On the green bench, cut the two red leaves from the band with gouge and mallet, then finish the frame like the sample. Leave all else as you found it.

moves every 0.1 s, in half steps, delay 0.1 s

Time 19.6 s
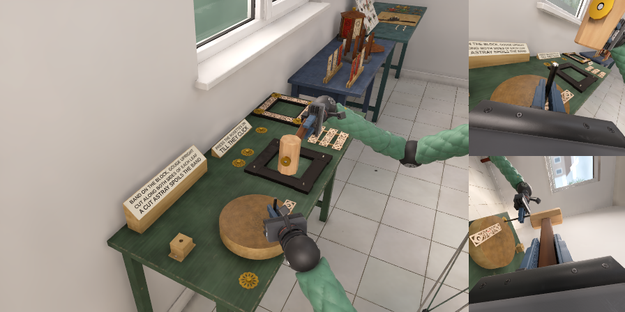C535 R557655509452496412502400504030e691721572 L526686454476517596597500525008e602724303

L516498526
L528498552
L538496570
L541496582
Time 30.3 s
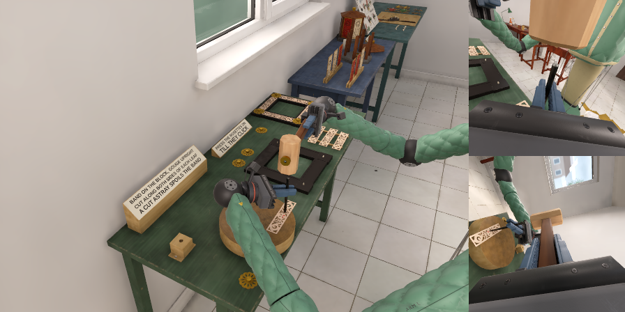C535 R557655509453495412502400505030e691721573 L546687474596516523523500403008e555708355

Re492506488
Re491506490
Re491508490
Re491506490
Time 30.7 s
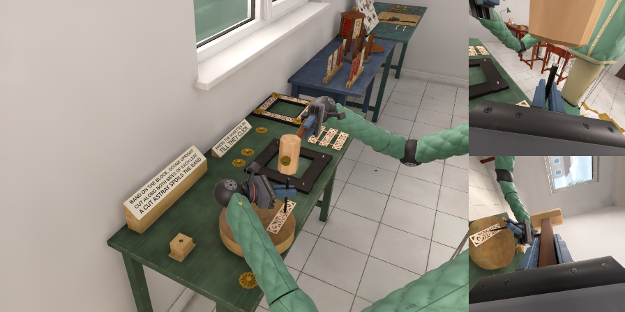C535 R557655509453495412502400505030e691721573 L546688474596517523523500403008e555708355

Re491506490
Re493506490
Re490508488
Re490506488
Re490508488
Re493506490
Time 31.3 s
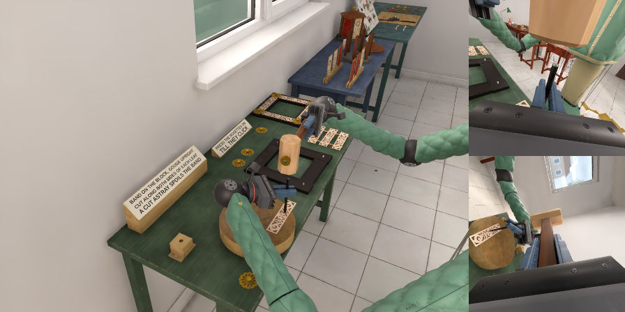C535 R557655509453495412502400505030e691721573 L546688474596517523524500403008e555708355

Re493506490
Re491506490
Re490508488
Re490508488
Re491506490
Re493506490
Re491506490
Re490506488
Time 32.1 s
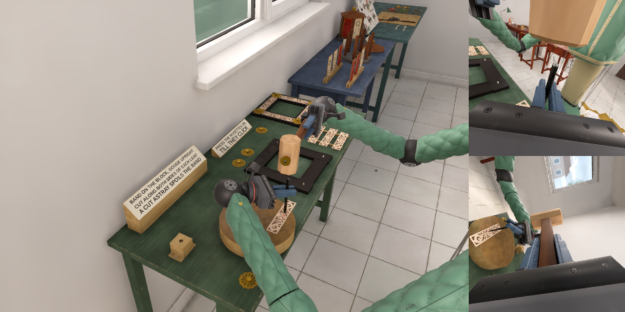C535 R557655509453495412502400505030e691721573 L546688474596517523524500403008e555708355

Re490508488
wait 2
L499502498
L499506496
hold
